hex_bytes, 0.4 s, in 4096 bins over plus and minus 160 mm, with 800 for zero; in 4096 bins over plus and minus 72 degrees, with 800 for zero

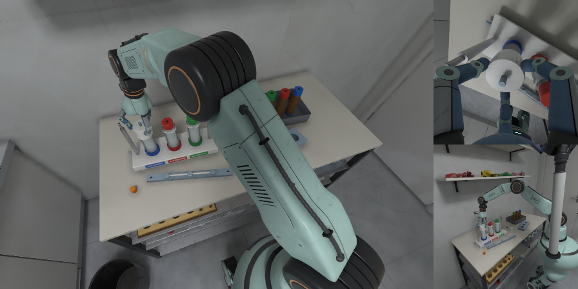R -278 544 465, -16 99 -3, 97 17 20, 54, tips 0 -36 147, 29 17 145, -32 17 146. Base. Head -19 55. Camera 747, 0 82 57, 100 0 0

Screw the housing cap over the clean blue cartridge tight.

7FD7FE7F77FD7FB7429178006F38438F088A83F6F28BA84C800800800800800
